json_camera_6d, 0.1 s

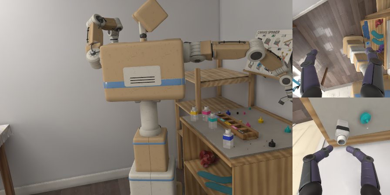R 875 100 1507, 48 86 20, 5 -25 97, 34, tips 0 -30 145, 0 20 145. L -215 -240 1952, 8 97 24, 99 -4 -16, 126, tips 0 75 146, 0 -74 147. Base. Camera 679, -8 -97 -24
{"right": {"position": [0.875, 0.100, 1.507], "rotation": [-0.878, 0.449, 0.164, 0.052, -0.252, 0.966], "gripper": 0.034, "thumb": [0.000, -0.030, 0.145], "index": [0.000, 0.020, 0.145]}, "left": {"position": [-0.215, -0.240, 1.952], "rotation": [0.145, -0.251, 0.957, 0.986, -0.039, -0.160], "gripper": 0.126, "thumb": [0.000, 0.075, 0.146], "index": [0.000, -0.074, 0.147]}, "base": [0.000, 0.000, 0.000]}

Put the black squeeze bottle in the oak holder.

{"right": {"position": [0.875, 0.106, 1.509], "rotation": [-0.878, 0.449, 0.164, 0.052, -0.251, 0.966], "gripper": 0.035, "thumb": [0.000, -0.028, 0.146], "index": [0.000, 0.027, 0.147]}, "left": {"position": [-0.215, -0.240, 1.952], "rotation": [0.145, -0.252, 0.957, 0.986, -0.040, -0.160], "gripper": 0.126, "thumb": [0.000, 0.075, 0.146], "index": [0.000, -0.074, 0.147]}, "base": [0.000, 0.000, 0.000]}
